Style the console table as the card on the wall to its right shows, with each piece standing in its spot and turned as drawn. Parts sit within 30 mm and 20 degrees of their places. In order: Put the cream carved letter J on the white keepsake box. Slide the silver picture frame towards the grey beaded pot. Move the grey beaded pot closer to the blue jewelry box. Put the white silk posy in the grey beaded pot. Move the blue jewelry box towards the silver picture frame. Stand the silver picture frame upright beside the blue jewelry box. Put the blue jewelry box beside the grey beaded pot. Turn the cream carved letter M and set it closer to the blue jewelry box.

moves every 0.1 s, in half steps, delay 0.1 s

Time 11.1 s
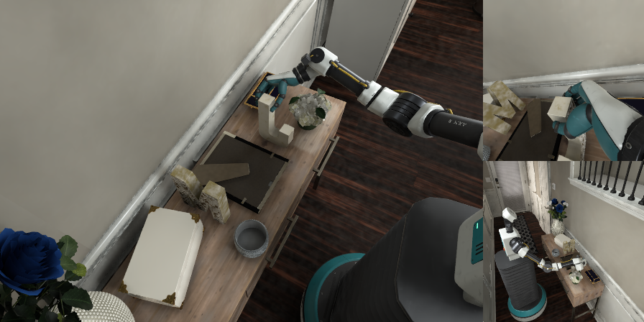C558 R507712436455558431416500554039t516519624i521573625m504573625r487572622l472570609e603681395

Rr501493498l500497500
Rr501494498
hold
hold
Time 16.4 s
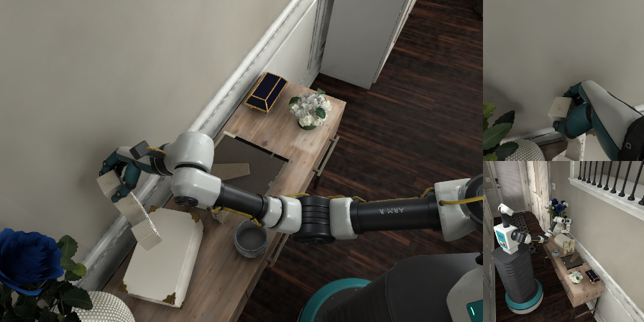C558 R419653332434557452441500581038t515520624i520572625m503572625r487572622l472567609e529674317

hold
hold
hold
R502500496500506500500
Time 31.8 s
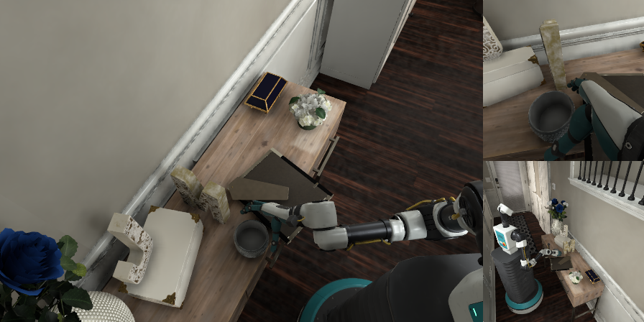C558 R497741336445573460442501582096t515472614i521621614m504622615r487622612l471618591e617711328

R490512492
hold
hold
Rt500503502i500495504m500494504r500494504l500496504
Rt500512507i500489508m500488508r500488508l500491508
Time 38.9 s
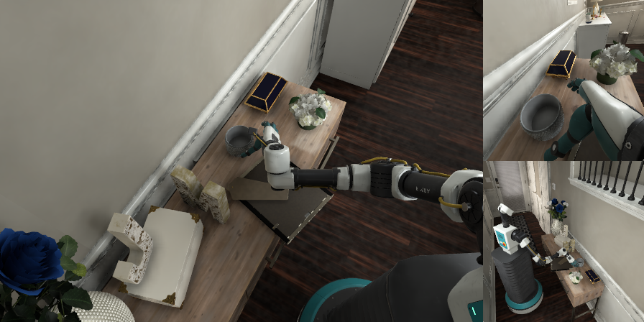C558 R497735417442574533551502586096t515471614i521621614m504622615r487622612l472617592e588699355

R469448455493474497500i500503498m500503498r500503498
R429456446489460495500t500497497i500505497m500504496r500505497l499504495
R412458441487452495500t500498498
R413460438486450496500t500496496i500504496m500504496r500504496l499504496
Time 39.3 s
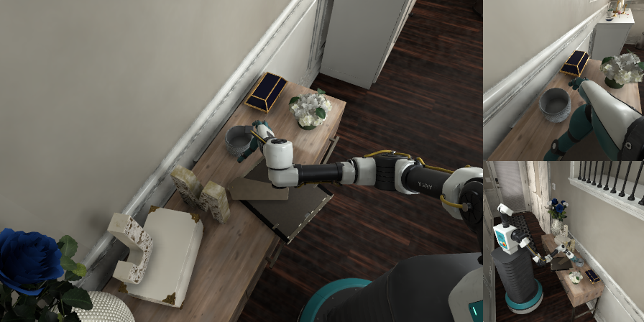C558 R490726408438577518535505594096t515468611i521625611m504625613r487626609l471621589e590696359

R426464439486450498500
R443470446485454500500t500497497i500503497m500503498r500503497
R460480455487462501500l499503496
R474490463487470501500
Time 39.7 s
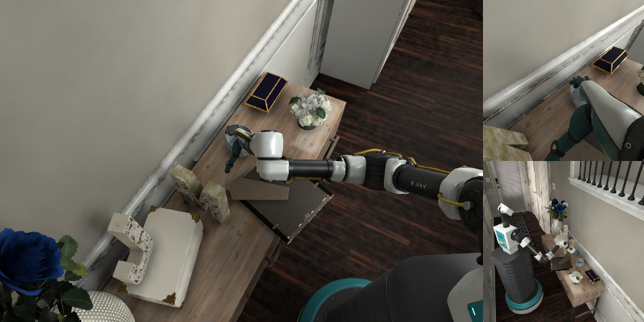C558 R473719393439578484496517599096t515464607i521629607m504629609r487630605l470623586e582694359

R485494474488478502500
R492496484491486501500
hold
R502496496
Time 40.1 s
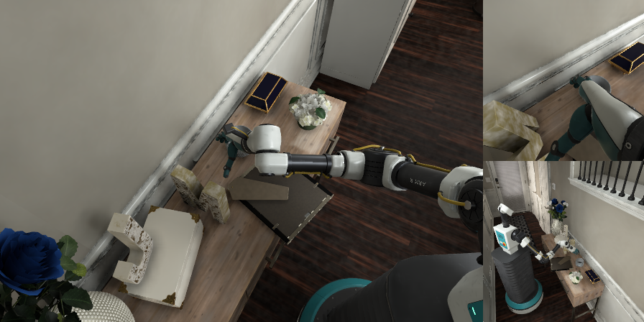C558 R469718387442576470482524595096t515464606i521630607m504630609r487631605l470623585e580692361

hold
hold
hold
B499498499
B498494498
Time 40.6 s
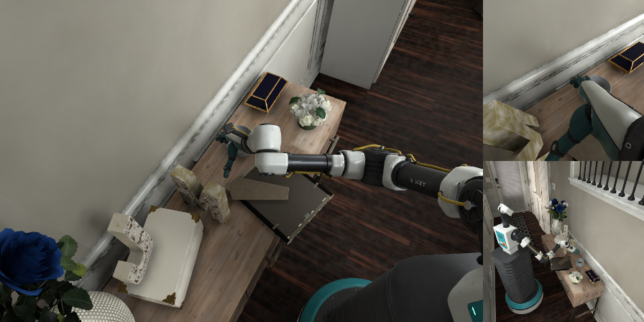C558 R470718387442576470482524595096t515464606i521630607m504630609r487631605l470623585e581692361

B496489496
R502498501 B495485494
B494481492
B492477491
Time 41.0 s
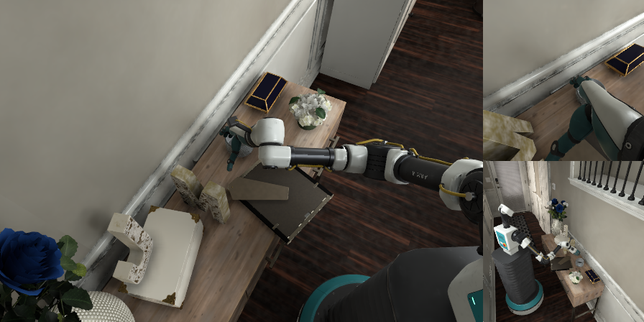C558 R473718395442576471484524596096t515464606i521630607m504630609r487631605l470623585e583692366

B490474490
B489471488
B488467487
B488464486
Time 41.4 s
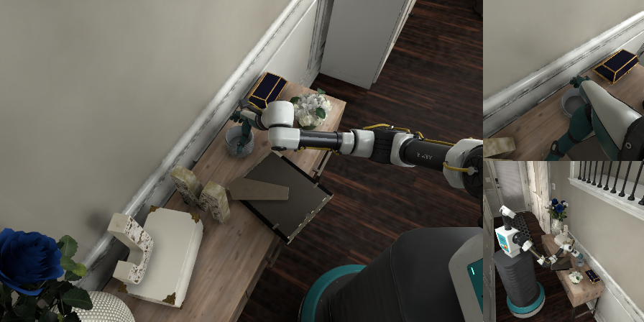C558 R482718411441576473487524596096t515464606i521630607m504630609r487631605l470623585e590692378

B487463485
B486461484
B485459484
B484457483
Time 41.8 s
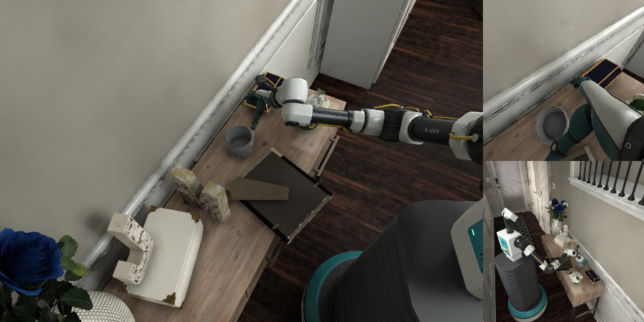C558 R494718434440576476491524597096t515464606i521630607m504630609r487631605l470623585e601692395

B485458483
B485457483
B484458483
B485460484
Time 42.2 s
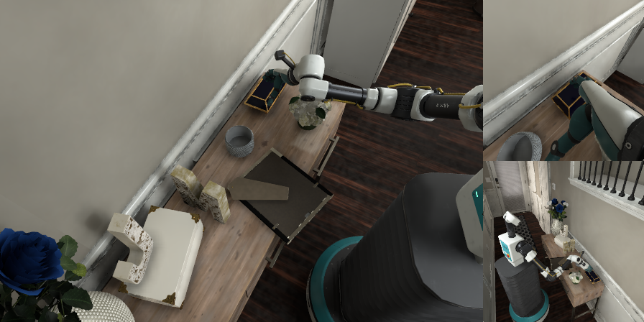C558 R510718459439576479496524597096t515464606i521630607m504630609r487631605l470623585e614692414

B486460484
B486461485
B487464486
B488467486
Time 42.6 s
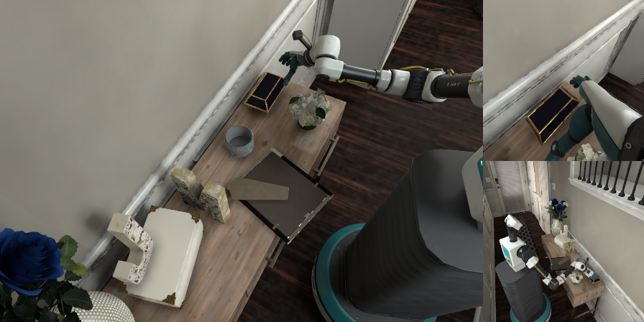C558 R526718481438576482501524597096t515464606i521630607m504630609r487631605l470623585e628692431

B489469487
B490472489
B491476491
B493480492
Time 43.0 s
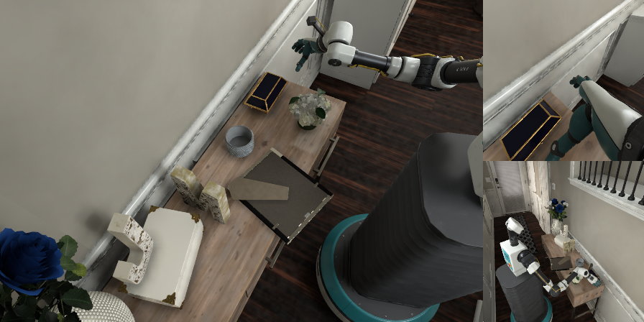C558 R537718495437576484504524597096t515464606i521630607m504630609r487631605l470623585e639693444

B495484493
B496488495
B497492497
hold
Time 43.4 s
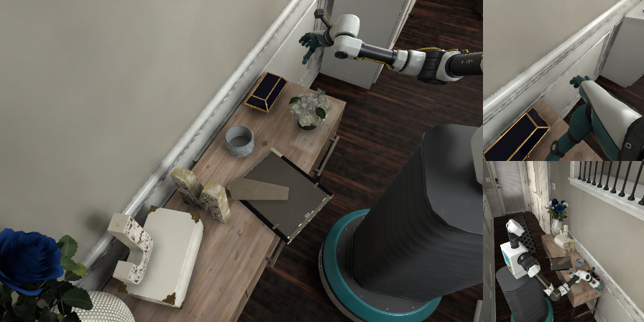C558 R545718504437576485506524597096t515464606i521630607m504630609r487631605l470623585e645693451

hold
hold
R497496497500494500500
R494496498498486499500
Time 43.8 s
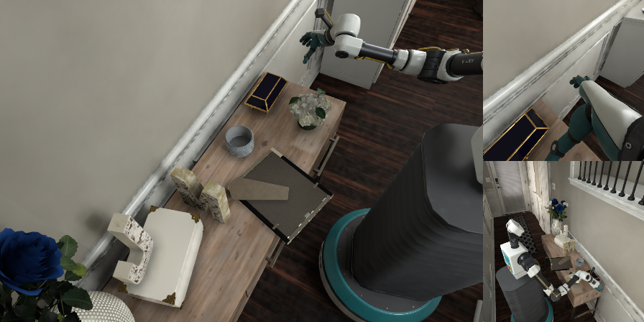C558 R545718505437576485507524597096t515464606i521630607m504630609r487631605l470623585e646693451

R491496496497478497500
R487498495495470496500
R487504490495458496500
R489510485494450498500
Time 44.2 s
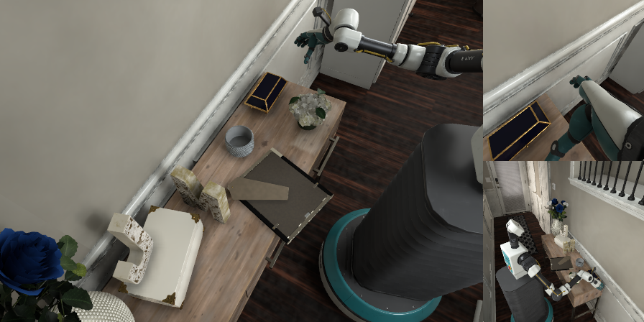C558 R543719503443577471488527595096t515464606i521630607m504630609r487631604l470623585e645690454

R494510482495446502500
R498508480495444507500
R503506477496446509500
R506504474499448513500
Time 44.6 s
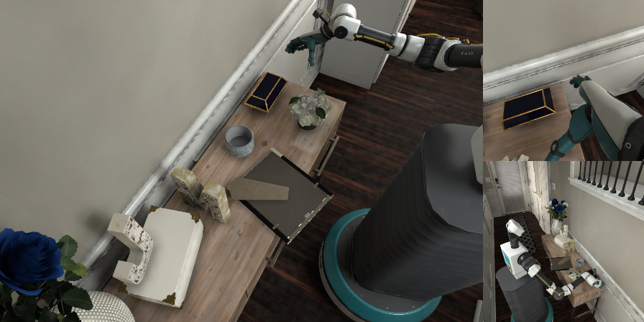C558 R542722499458574447450530582096t515464606i521630607m504630609r487631604l470623585e643685458

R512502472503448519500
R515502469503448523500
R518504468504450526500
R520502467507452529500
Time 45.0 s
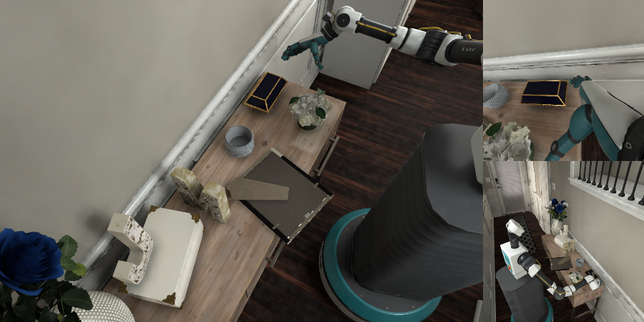C558 R544723493469570436423521560096t515464606i521630607m504630609r487631604l470623585e643682461

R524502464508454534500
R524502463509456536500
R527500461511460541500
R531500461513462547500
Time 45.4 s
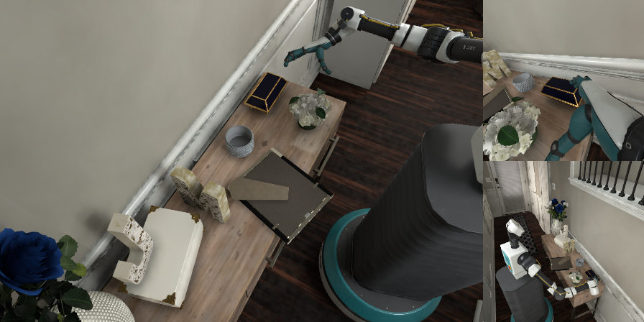C558 R549724485476567430404493526096t515464606i521630607m504630609r487631604l470623585e644680462

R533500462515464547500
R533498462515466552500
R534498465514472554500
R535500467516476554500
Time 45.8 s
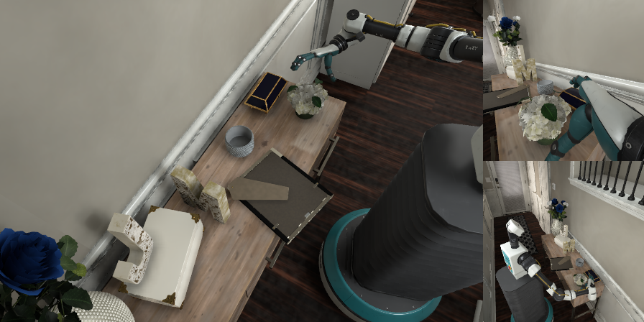C558 R556724477469565431410456499096t515464606i521630607m504630609r487631604l470623585e647680462

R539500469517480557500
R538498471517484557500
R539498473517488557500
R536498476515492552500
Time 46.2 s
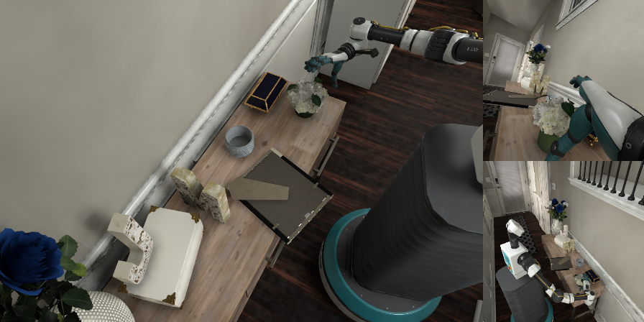C558 R563725472452558434437425480096t515464606i521630607m504630609r487631604l470623585e650681461

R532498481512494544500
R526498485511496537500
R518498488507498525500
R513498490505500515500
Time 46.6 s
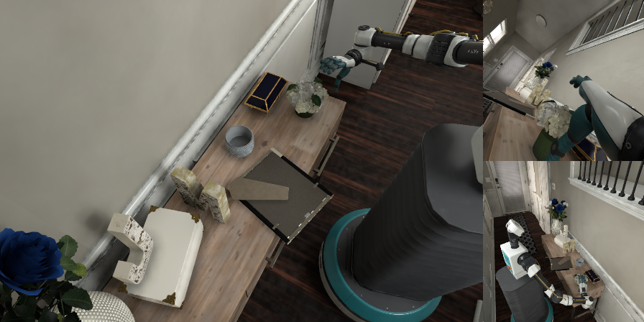C558 R569724469438546437464411471096t515464606i521630607m504630609r487631604l470623585e651683460

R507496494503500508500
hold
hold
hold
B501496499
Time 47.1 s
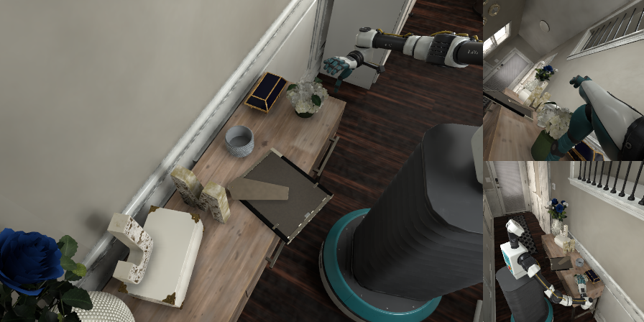C558 R570724468435544438469410469096t515464606i521630607m504630609r487631604l470623585e652684460

B506485496
R500498500 B511473492
B513467491
B511471492
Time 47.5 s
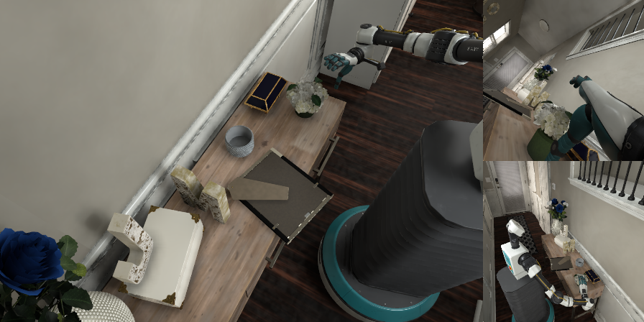C558 R571724474434544439469410469096t515464606i521630607m504630609r487631604l470623585e651684466

B506483495
hold
hold
hold
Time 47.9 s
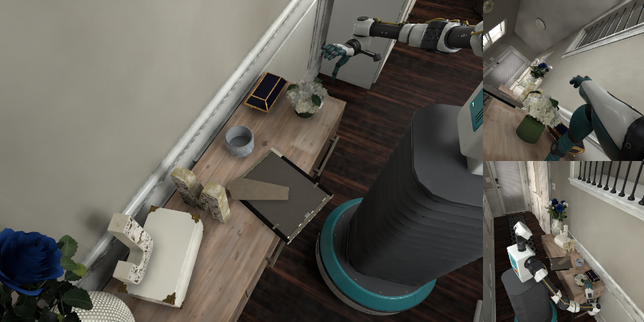C558 R571725487434544439468410471096t515464606i521630607m504630609r487631604l470623585e653684475

hold
hold
hold
hold
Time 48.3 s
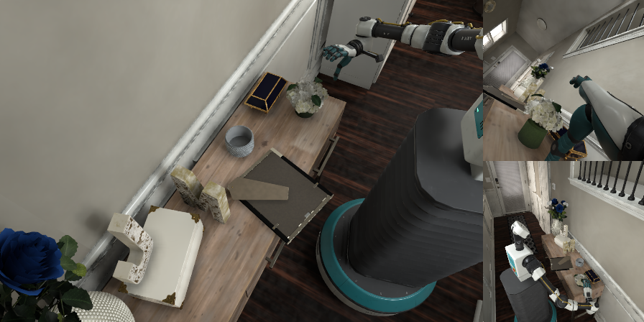C558 R571724484434544440468410470096t515464606i521630607m504630609r487631604l470623585e652684474

hold
hold
hold
R490500487
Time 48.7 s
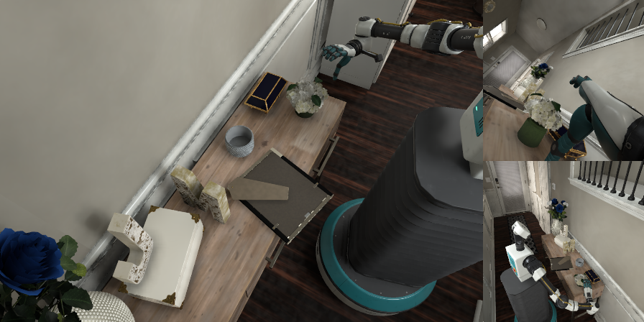C558 R571724485434544439468410470096t515464606i521630607m504630609r487631604l470623585e653684474

R476506475
R464512461500498500500
R457516454
R455522453
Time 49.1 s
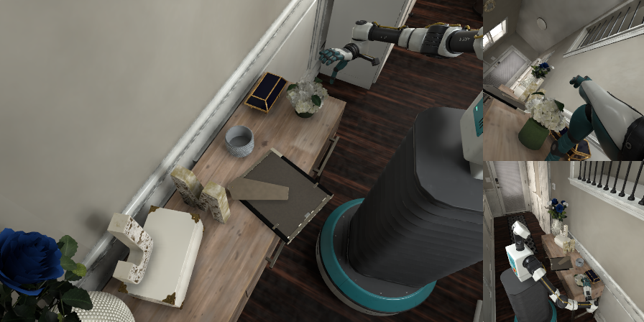C558 R567726480434544439468410470096t515464606i521630607m504630609r487631604l470623585e651686472

R458522456
R465520464
R475514472
R487506484
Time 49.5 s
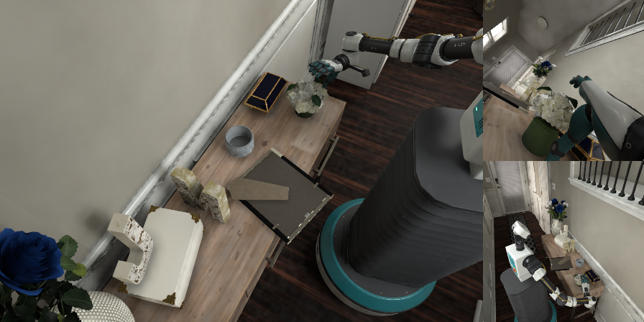C558 R558731472434544439468410470096t515464606i521630607m504630609r487631604l470623585e645692467

R496500494
hold
Rt500504504i500494505m500494505r500494505l502494507
Rt500512510i500488510m500488510r500488510l502489511
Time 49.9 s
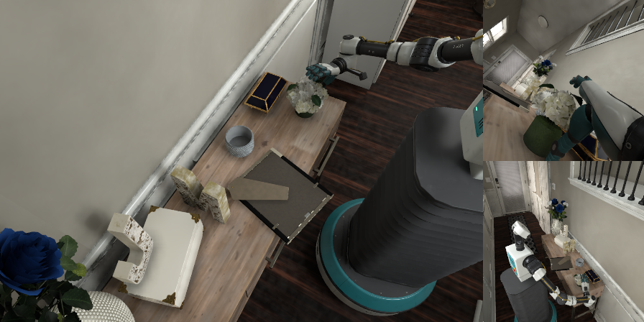C558 R556733470434544439468410470096t515464606i521630607m504630609r487631604l470623585e644692466

Ri500488510m500488510r500488510l502488511
Rt500510507i500488509m500488509r500488509l500488509
Rt500506504i500487508m500487508r500487508l500489508
Rt500504502i500487507m500487506r500487506l500488507
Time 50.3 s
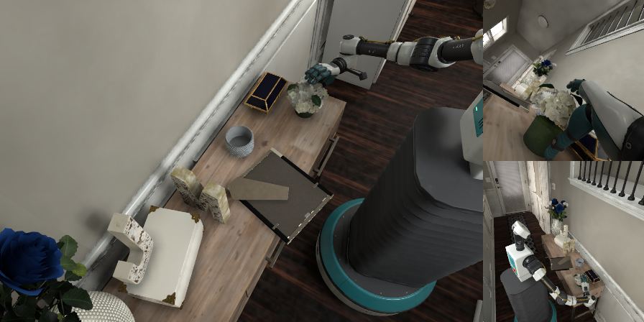C558 R556733470434544439468410470096t515475616i521617617m504617619r487618615l473608600e644692466

Rt500504502i500490504m500487503r500487504l500490505
Rt500505503i500500499m500488501r500488501l500492504
Rt500508505m500501500r500487500l500491503
Rt500508504i500502499r500488500l500491502
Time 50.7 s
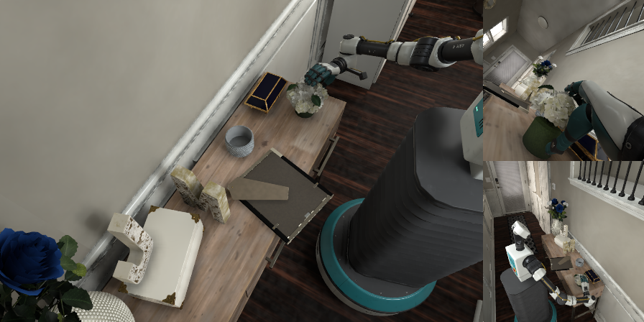C558 R556732470434544439469410470096t515481620i521610622m504604625r487602622l472595607e644692466

Rt500514503i500502499m500503500r500487500l500488501
Rt500513502m500501500r500497500l500487500
Rt500510501r501500500l500488500
Rt500512500r500501500l500488500
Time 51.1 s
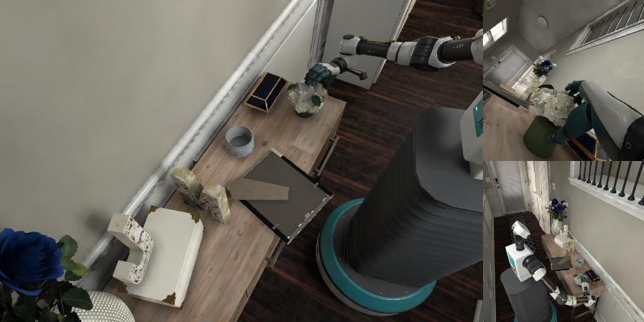C558 R556733470434544439468410470096t515496624i521612620m504607625r487592621l472580609e644692466

Rt500512500l500495500
Rt500511500l500495500
Rt500511500l500497500
Rt500501500i500499500m500499500r500511500l499528496
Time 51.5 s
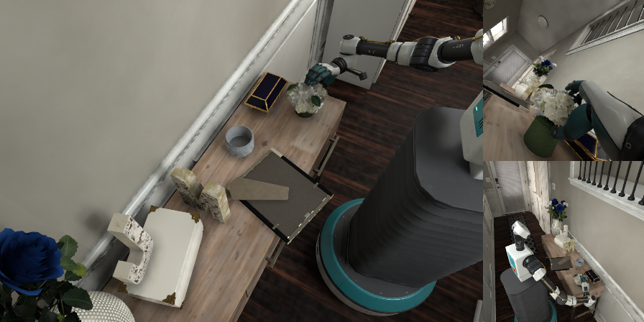C558 R556733470434544439468410470087t515508624i521613620m504607625r487594621l472570609e644692466

Rt500504500i500497502m500497501l500534494
Rt500506500i499494503m500495501
Rt500508500i499495502m500496501l501511495
Rt501509499i499493502m500494500r501497501l500501499
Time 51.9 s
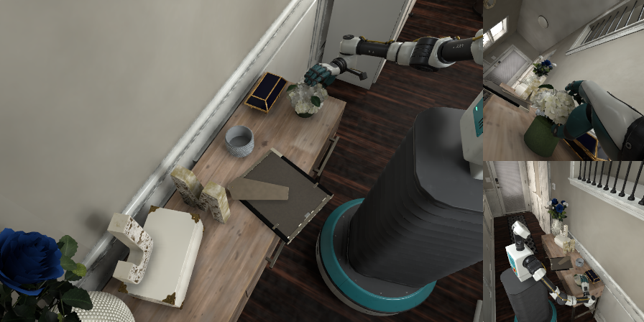C558 R556733470434544439468410470083t515512625i521612621m504607625r487604621l472601604e644692466

Ri500493502
Rt501508499i500492503m500493500l500499501
Rt500510499i500491504m500493501l499500500
Ri500491504m500493501l500499500
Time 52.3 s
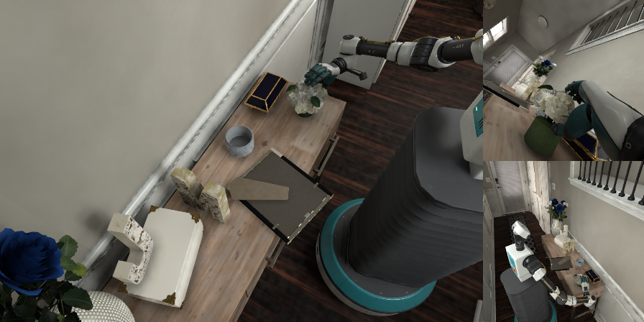C558 R556733470434544439468410470078t516514624i521610621m504604625r488601622l472599605e644692466

Rt500511499i500490504m500492501l500501500
Rt500510499l500506497
hold
Rt500510499i499491503m501492500
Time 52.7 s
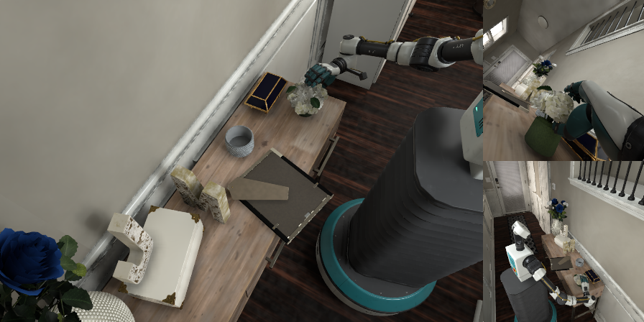C558 R556733470434544439468410470074t515516624i522608623m503602625r488601622l472600605e644692466

Rm501492500
R501494498
R501478498l500499500
R497460497t500509499m501492500
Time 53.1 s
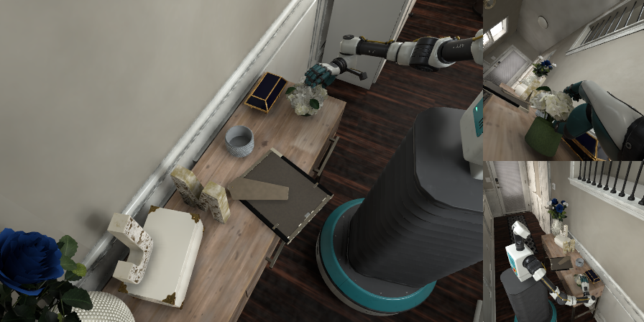C558 R556733470434544439468410470067t515520624i521605624m504600625r488601622l472605602e644692466

R486440492
R471424486500502500500t500510499l500503498
R445420477500506500500
R422426469500510500500
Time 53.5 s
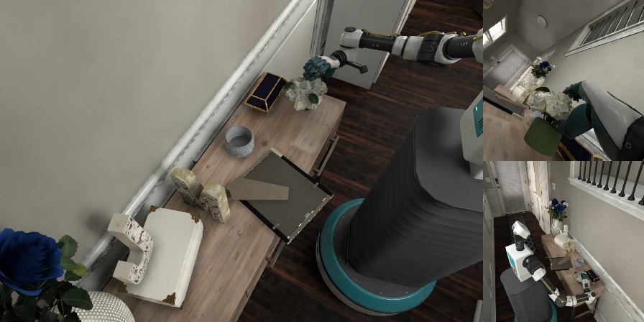C558 R553724469434544439468410470064t515520624i521603625m504597625r488601622l472604602e650690469

R415434469500510500500
R420442473499510502500
R437460480499510502500
R456474486500510500500t500507499i500495501m500494500
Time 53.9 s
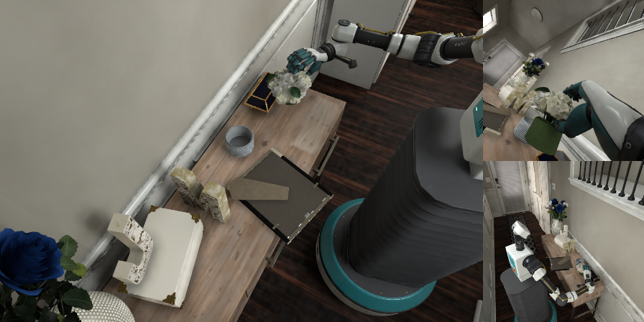C558 R537709464431544443466410472063t515522624i521602625m504597625r488601622l472606601e645691468

R480486491
hold
Rt501508499m500494500
hold
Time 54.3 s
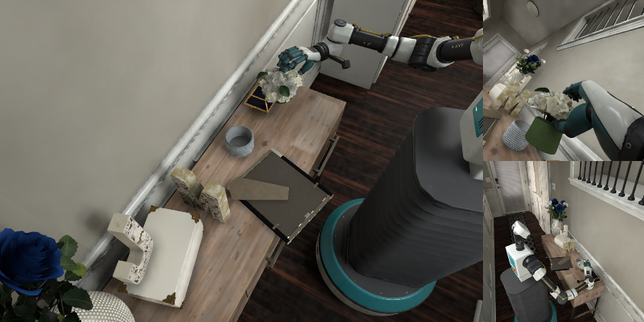C558 R529705462428544447464410474061t515522624i521600626m504596625r488601622l472606601e642692466

hold
hold
B501500505
B502500519
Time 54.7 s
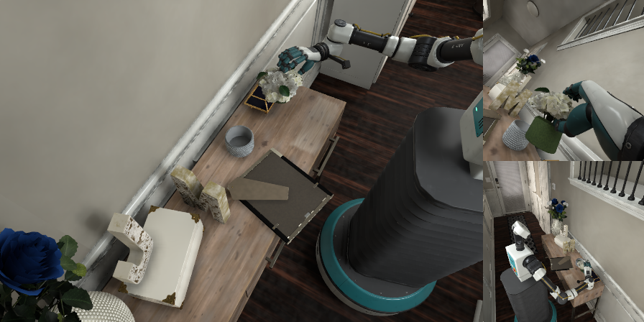C558 R529705462428544447464410474060t515523624i521600626m504595626r488601622l472606601e642692466

B504501537
Ri499496501 B506502549
B506502551
B505501542
